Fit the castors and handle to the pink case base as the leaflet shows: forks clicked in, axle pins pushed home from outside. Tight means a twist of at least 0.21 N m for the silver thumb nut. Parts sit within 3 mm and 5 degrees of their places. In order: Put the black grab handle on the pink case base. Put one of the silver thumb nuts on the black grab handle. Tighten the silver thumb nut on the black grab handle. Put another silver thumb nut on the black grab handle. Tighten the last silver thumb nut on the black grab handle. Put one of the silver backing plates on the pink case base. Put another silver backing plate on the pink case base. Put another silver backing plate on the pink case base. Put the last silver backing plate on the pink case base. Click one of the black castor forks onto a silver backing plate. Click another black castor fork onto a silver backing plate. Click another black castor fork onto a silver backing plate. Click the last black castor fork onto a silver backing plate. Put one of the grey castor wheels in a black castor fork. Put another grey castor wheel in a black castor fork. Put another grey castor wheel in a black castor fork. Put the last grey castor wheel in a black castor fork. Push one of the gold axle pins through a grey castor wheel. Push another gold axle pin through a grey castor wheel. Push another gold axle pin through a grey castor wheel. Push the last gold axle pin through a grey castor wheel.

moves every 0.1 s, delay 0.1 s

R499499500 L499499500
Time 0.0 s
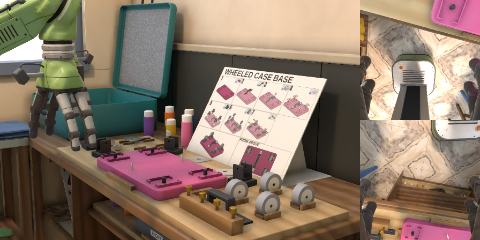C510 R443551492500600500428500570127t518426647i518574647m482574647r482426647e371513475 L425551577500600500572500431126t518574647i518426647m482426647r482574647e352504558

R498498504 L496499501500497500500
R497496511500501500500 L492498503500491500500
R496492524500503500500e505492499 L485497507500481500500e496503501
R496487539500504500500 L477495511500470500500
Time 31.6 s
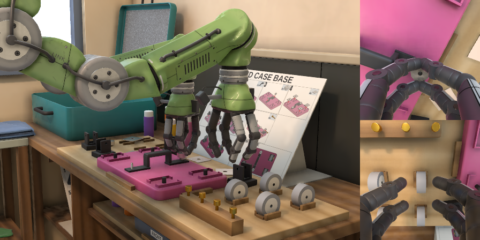C510 R527564514500600500444500583034t518475647i518525647m482525647r482475646e462523479 L501578575500600500567500574000t518505645i518496644m482495646r482504644e426526558

L499501500500560500500
L499501500500561499500
L499501500500560499500
L499501500500560500500
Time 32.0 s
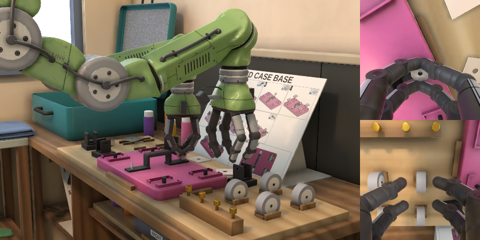C510 R527564514500600500444500583034t518475647i518525647m482525647r482475646e462523479 L501578575500600500600500498000t518505645i518496644m482495646r482504644e426524558

L499501500500560500500
L499501500500560500500
L499501500500561500500
L499501500500561500500
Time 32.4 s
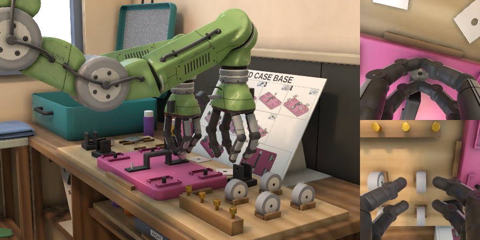C510 R527564514500600500444500583034t518475647i518525647m482525647r482475646e462523479 L501578575500600500564500423000t518505645i518496644m482495646r482504644e426522558

L499501500499560500500e500490501
L499501500499556500500
L499501500500536500500
L499501500500515500500
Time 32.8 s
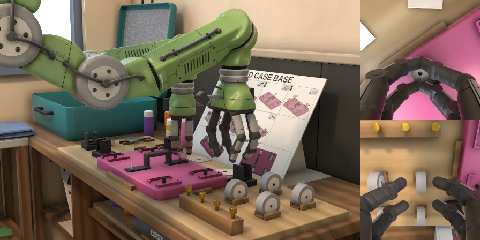C510 R527564514500600500444500583034t518475647i518525647m482525647r482475646e462522479 L501578575500600500488500401000t518505645i518496644m482495646r482504644e425518558

hold
hold
L499497500i500536472r500462470
L499494500500495500500t500480488i500528482m500531479r500471481
L499494500500475500500t500495497i500508496m500510494r500491495
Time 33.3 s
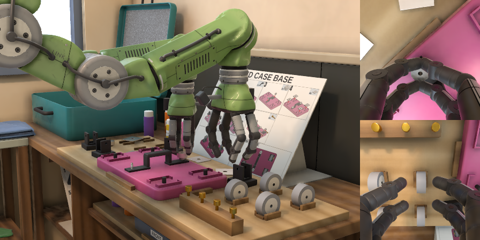C510 R527564514500600500444500583034t518475647i518525647m482525647r482475646e462522479 L501578575500600500482500402000t518505645i518496644m482495646r482504644e425518558

L499494500500454499500t500506501i500493502m500494500r500507501
L499496499500442499500t500507502i500491503m500492501r500508502
L498499499500440500500t500505501i500492502
L499500500500440501500
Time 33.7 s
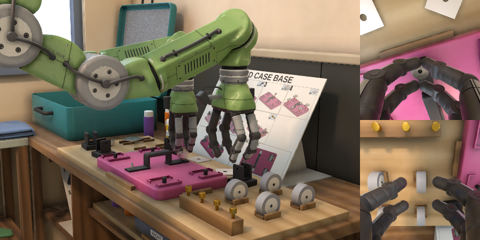C510 R528564514500600500444500583034t518475647i518525647m482525647r482475646e462522479 L501576575500600500536500407003t518510646i518492645m482491646r482509645e425519558

L500500501500440500500
L499500500500440500500
L499499500500440500500
L499499500500440500500
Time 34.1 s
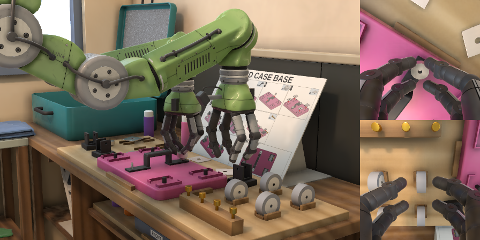C510 R528564514500600500444500583034t518475647i518525647m482525647r482475646e462522479 L501577575500600500594500466010t518513646i518487646m482487647r482512647e425522558

L498500499500440500500
L498500500500440500500
L499499500500440500500
L499499500500440501500
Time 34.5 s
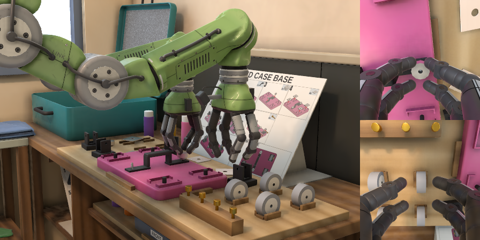C510 R527564514500600500444500583034t518475647i518525647m482525647r482475646e462522479 L501577575500600500587500549010t518513646i518487646m482487647r482512647e426525558

L499499500500440501500
L499499500500439500500
L499500500500440500500
L499499500500440500500
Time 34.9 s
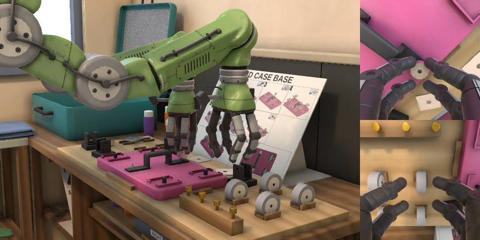C510 R528564514500600500444500583034t518475647i518525647m482525647r482475646e462522479 L501577575500600500520500598010t518513646i518487646m482487647r482512647e426526558

L499499500500440500500
L499499500500440500500
L499499500500440500500
L499500500500440500500
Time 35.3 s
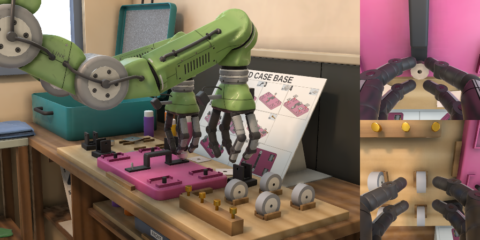C510 R527564514500600500444500583034t518475647i518525647m482525647r482475646e462522479 L501576575500600500438500579010t518513646i518487646m482487647r482512647e427528558

L499500500500440500500
L499499500500440500500
L498499500500440500500
L499503500500440500500
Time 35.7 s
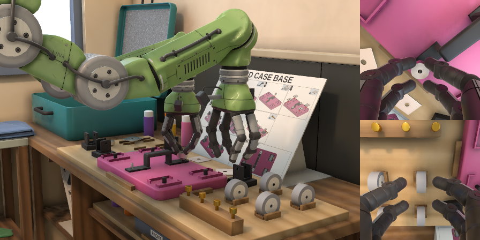C510 R528564514500600500444500583034t518475647i518525647m482525647r482475646e462522479 L501577575500600500400500505010t518513646i518487646m482487647r482512647e427529558

L498506500500444500500
L499504500500464500500
L499501500500486499500
hold
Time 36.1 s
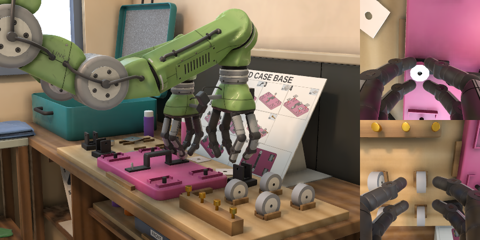C510 R528564514500600500444500583034t518475647i518525647m482525647r482475646e462522479 L501578575500600500422499437010t518513646i518487646m482487647r482512647e427530558

L498500500500500500500
hold
hold
Lt500497500i500503500m500503500r500497500
Lt500495500i500505500m500505500r500495500
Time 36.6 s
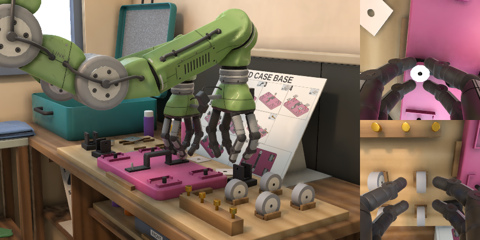C510 R527564514500600500444500583034t518475647i518525647m482525647r482475646e462522479 L501578575500600500424500436010t518513646i518487646m482487647r482512647e427530558

Lm500505500r500495500
Lt500501500i500505500m500506500r500494500
Li500505500m500506500
Lt500492497i500510496m500510495r500490495
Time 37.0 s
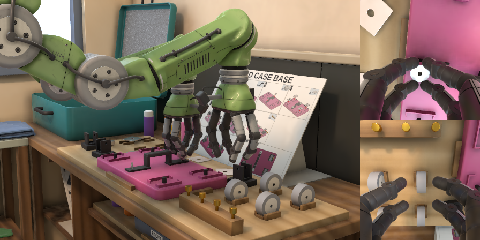C510 R527564514500600500444500583034t518475647i518525647m482525647r482475646e462522479 L501578575500600500423500436003t518511647i518491647m482492647r482508647e427530558

Lt500480490i500525485m500525484r500474484
Lt500475487i500531479m500531479r500468478
Lr500468479
Lr500471481
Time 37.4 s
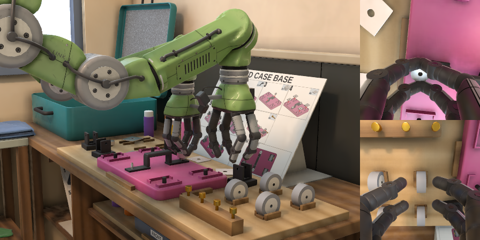C510 R528564514500600500444500583034t518475647i518525647m482525647r482475646e462522479 L501578575500600500423500436000t519503644i518496645m482498644r482504645e427530558

L499500499500504500500r500470480
L499500499500524500500t500481489i500529480m500528481r500469479
L498500500500545500500t500479486i500533476m500532477r500465474
L498500500500557500500t500476484i500536472m500535473r500461470
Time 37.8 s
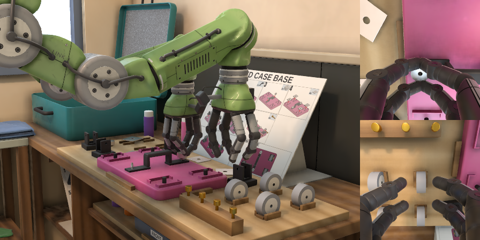C510 R527564514500600500444500583034t518475647i518525647m482525647r482475646e462522479 L501578575500600500411500454000t519503644i518496645m482497644r482506646e427530558

L499500500500560500500t500474482i500539469m500537470r500459467
L499500500500561500500
L498500500500561500500
L498500500500561500500m500537471
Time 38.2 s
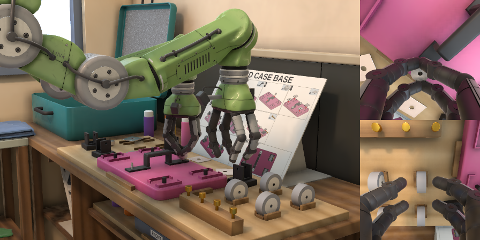C510 R528564514500600500444500583034t518475647i518525647m482525647r482475646e462522479 L501578575500600500407500536000t519503644i518495645m482497644r482506646e427529558

L499501500500560500500
L499501500500560500500
L499500500500560500500
L498500500500560500500
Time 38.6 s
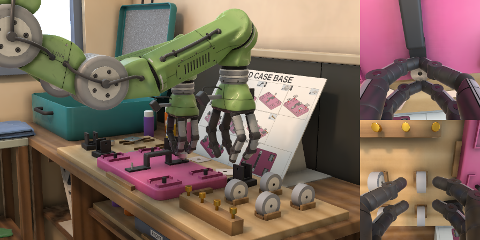C510 R527564514500600500444500583034t518475647i518525647m482525647r482475646e462522479 L501578575500600500467500594000t519503644i518494645m482497644r482506646e426528558

L499500500500560500500
L499500500500560500500
L499500500500560500500t500476484i500538472m500535474r500461470
L499500500500561499500i500538471m500535473r500460469
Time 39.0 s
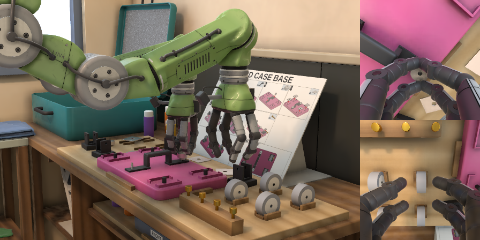C510 R528564514500600500444500583034t518475647i518525647m482525647r482475646e462522479 L501578575500600500549500587000t519503644i518494646m482497644r482506646e426527558

L499500500500561499500
L499500500500560500500
L499500500500560500500t500475483
L499500500500560500500i500539470
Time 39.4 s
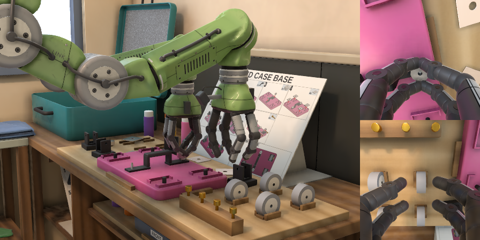C510 R527564514500600500444500583034t518475647i518525647m482525647r482475646e462522479 L501578575500600500598500519000t519503644i518494646m482497644r482506646e426525558

L499500500500560500500m500536472r500459468
L499500500500560500500
L499500500500560499500
L499500500500560499500
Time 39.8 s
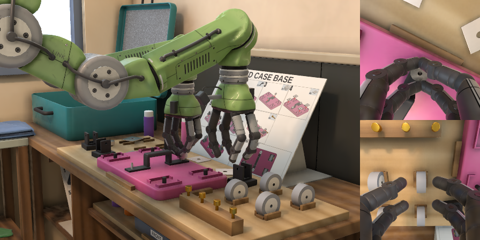C510 R527564514500600500444500583034t518475647i518525647m482525647r482475646e462522479 L501578575500600500579500438000t519503644i518494646m482497644r482506646e426523558

L499500500500560500500m500535473r500460469
L499500500500560500500t499476484i500538472m500535474r500461470
L499500500499557500500t499478486i500536475m500532477r500463473
L499500500500537500500t500481488i500532478m500529480r500467477
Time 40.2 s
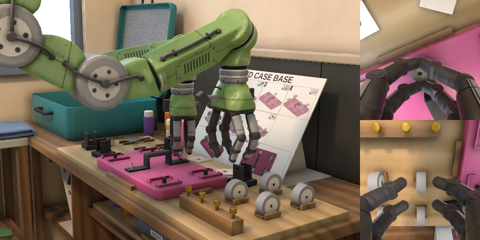C510 R527564514500600500444500583034t518475647i518525647m482525647r482475646e462522479 L501578575500600500516500401000t519503644i518494646m482497644r482506646e425521558

L499500500500515500500t500484491i500527483m500524485r500472482
Lt500488494i500521488m500518490r500477487
hold
Lt500488494i500521489m500517491r500477488
L499497500t500493496i500515492m500512494r500484491
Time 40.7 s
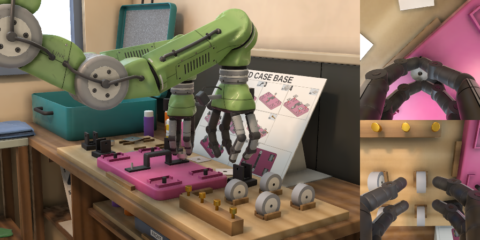C510 R527564514500600500444500583034t518475647i518525647m482525647r482475646e462522479 L501578575500600500482500402000t519504645i518494646m482497644r482507646e425520558

L499494500500495500500t500502500i500503498m500500499r500496497
L499494500500475500500t500508502i500494501m500492502r500505500
L499497500500454500500i500493501m500491502r500506500
L499499500500443500500t500505501
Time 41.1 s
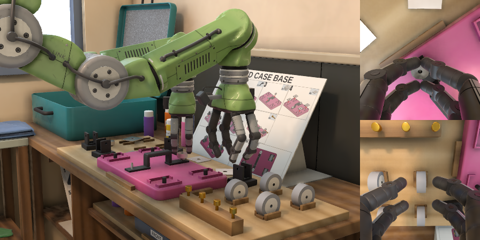C510 R528564514500600500444500583034t518475647i518525647m482525647r482475646e462522479 L501577575500600500505500400002t519510646i518492646m482492646r482509646e425519558

L499499500500440500500
L499499500500439500500
L499499500500440500500
L499499500500440500500
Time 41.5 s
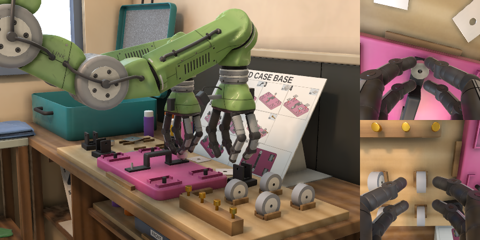C510 R528564514500600500444500583034t518475647i518525647m482525647r482475646e462522479 L501577575500600500572500430010t519513647i518487647m482487647r482513646e426522558

L499500500500440500500
L499499500500440500500
L499499500500440500500
L498499500500440500500
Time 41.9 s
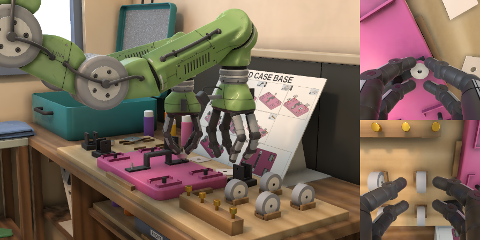C510 R528564514500600500444500583034t518475647i518525647m482525647r482475646e462522479 L501577575500600500598500519010t519513647i518487647m482487647r482513646e426524558

L499500500500440500500
L499499500500440500500
L499499500500440501500
L499499499500440501500
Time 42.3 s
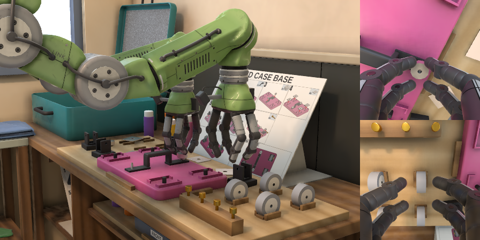C510 R528564514500600500444500583034t518475647i518525647m482525647r482475646e462522479 L501577575500600500550500587010t519513647i518487647m482487647r482513646e426526558

L499499499500440500500
L499500500500440500500
L499500500500440500500
L499499500500440500500
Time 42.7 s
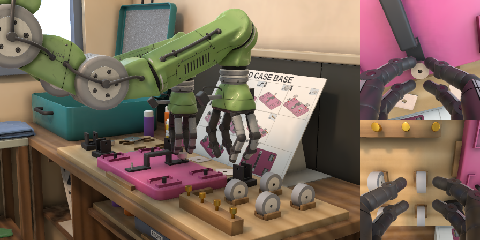C510 R528564514500600500444500583034t518475647i518525647m482525647r482475646e462522479 L501577575500600500467500594010t519513647i518487647m482487647r482513646e426528558

L499499500500440500500
L499499500500440500500
L498500500500440500500
L498500500500440500500
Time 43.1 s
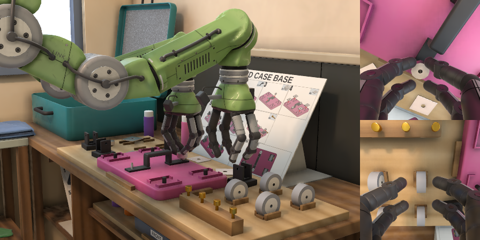C510 R528564514500600500444500583034t518475647i518525647m482525647r482475646e462522479 L501577575500600500411500547010t519513647i518487647m482487647r482513646e427529558

L499499500500440500500
L499503500500440500500
L499505500500444500500
L499505500500463500500
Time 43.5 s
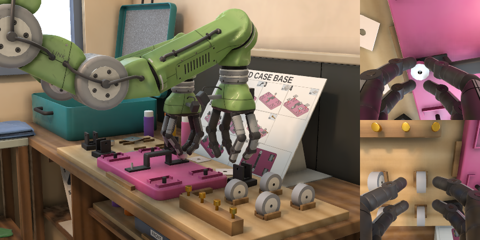C510 R528564514500600500444500583034t518475647i518525647m482525647r482475646e462522479 L501577575500600500407500463010t519513647i518487647m482487647r482513646e427530558

hold
hold
hold
Lt500495500i500506500m500505500r500496500
hold
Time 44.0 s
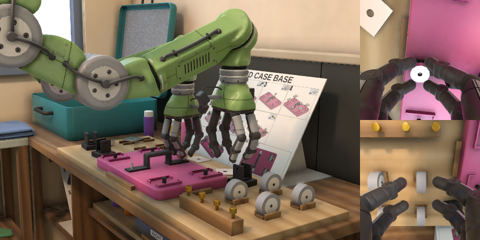C510 R528564514500600500444500583034t518475647i518525647m482525647r482475646e462522479 L501579575500600500423499436009t519513647i518487647m482487647r482513646e427531558

Lt500495500i500506500m500505500r500496500
Lt500495500i500505500m500506500r500495500
Lr500495500
Lt500498499i500503499m500502499r500497500
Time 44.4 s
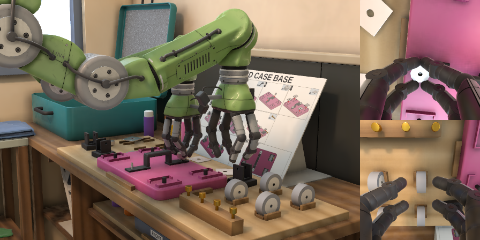C510 R528564514500600500444500583034t518475647i518525647m482525647r482475646e462522479 L501579575500600500423499436000t519507647i518493648m482492648r482509647e427531558

Lt500486493i500521489m500520490r500482491
Lt500475485i500536476m500535477r500466478
Lt500468478i500545463m500543465r500458466
Li500542465m500539468r500460468
hold
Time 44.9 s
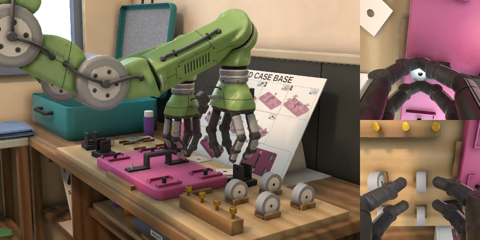C510 R528564514500600500444500583034t518475647i518525647m482525647r482475646e462522479 L501579575500600500423499436000t519502645i518496646m482498645r482504645e427531558

hold
L499500500500512500500m500538469
L499500500500535500500i500544464
L499500500500553499500
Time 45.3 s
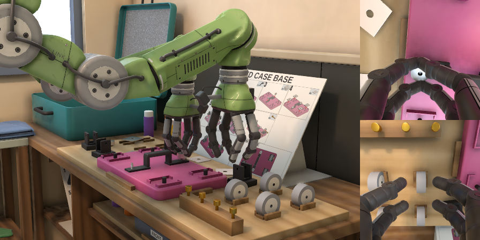C510 R527564514500600500444500583034t518475647i518525647m482525647r482475646e462522479 L501579575500600500420499440000t520501644i518494647m482499645r482505646e427531558

L499500500500560499500i500545463r500459467
L499500500500561500500
L499500500500561500500i500546462
L498501500500560500500
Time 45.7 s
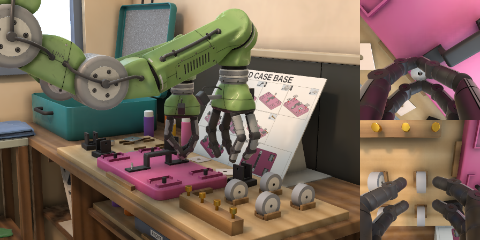C510 R527564514500600500444500583034t518475647i518525647m482525647r482475646e462522479 L501578575500600500401500516000t520501644i518493648m482498645r482506646e427530558

L498501500500560500500t499473481
L498501500500560500500
L498501500500560500500
L499501500500560500500
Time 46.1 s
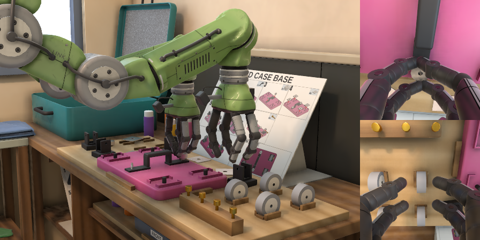C510 R528564514500600500444500583034t518475647i518525647m482525647r482475646e462522479 L501578575500600500447500585000t520501644i518493648m482498645r482507647e426529558

L499500500500560500500
L498500500500560500500
L499501501500561500500
L499501501500561500500r500457466
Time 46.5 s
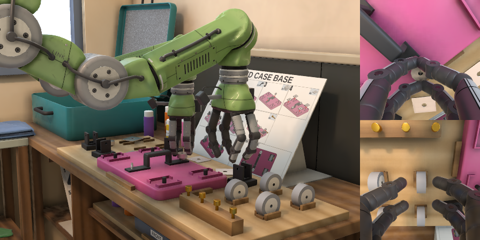C510 R527564514500600500444500583034t518475647i518525647m482525647r482475646e462522479 L501578575500600500529500596000t520501644i518493648m482498645r482507647e426528558

L499500501500560500500
L499500500500560499500
L499500500500560499500
L499500500500560499500
